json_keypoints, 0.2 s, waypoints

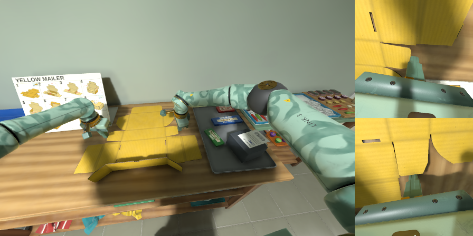R 610 -128 24, 14 0 -99, 99 6 14, 0. L 646 266 24, 13 -2 -99, 23 97 1, 0. Base. Head -13 42. Camera 173 -18 516, 72 -16 -68, -22 -98 0
{"right": {"points": [592.8, -128.2, 142.6, 599.6, -129.1, 22.4, 619.4, -127.8, 25.2]}, "left": {"points": [630.4, 268.7, 143.0, 648.0, 276.0, 24.1, 643.4, 256.5, 23.9]}, "base": [0.0, 0.0, 0.000], "head": [-0.219, 0.742]}

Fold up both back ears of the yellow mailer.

{"right": {"points": [571.4, -127.1, 140.7, 598.6, -124.2, 23.4, 617.9, -122.2, 29.7]}, "left": {"points": [609.6, 271.1, 141.5, 646.7, 269.9, 26.9, 641.0, 250.3, 27.1]}}
